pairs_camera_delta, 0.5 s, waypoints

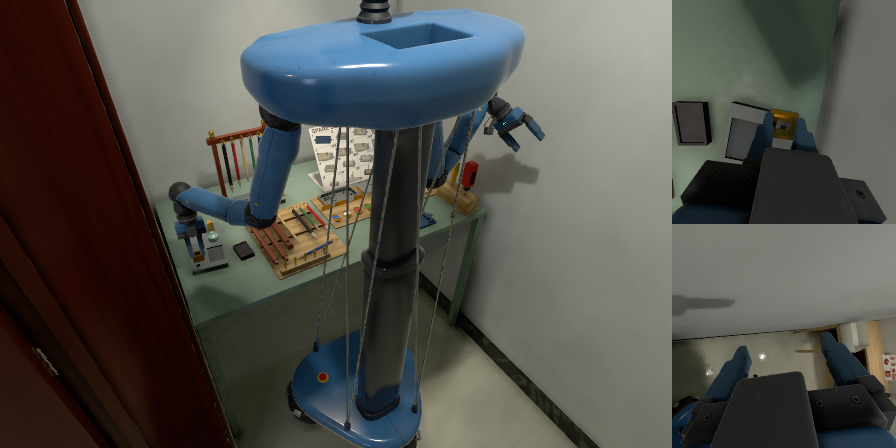R 660 -283 1386, 71 69 15, 37 -18 -91, 94. L -489 101 1420, 10 91 40, -91 25 -34, 27. Base. Camera 1851, -1 -79 -61

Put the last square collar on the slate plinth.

R: position x=+0 y=+0 z=+0 | L: position x=-20 y=+20 z=+42 rotation rx=+0.3 ry=+4.5 rz=+2.1 grip=-27 | base forward=+0 left=+0 turn_left=+0.1
